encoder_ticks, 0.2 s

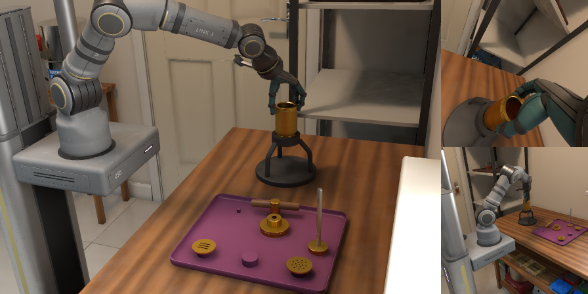R joints 21 35 48 89 -9 35 -29, 545 197 186, -1 -2 -100, 65 76 -2, 59, tips 13 4 104, 18 75 105, 4 75 105. Torso joints 520. Base. Camera 856 -967 636, -36 84 -42, 93 37 -5
2283,2442,2589,3063,1946,2443,1717,59,13,4,104,18,75,105,4,75,105,520,0,0,2048

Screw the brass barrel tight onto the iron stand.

2321,2628,2722,2876,1923,2687,1369,58,12,3,104,18,75,105,4,75,105,521,0,0,2048
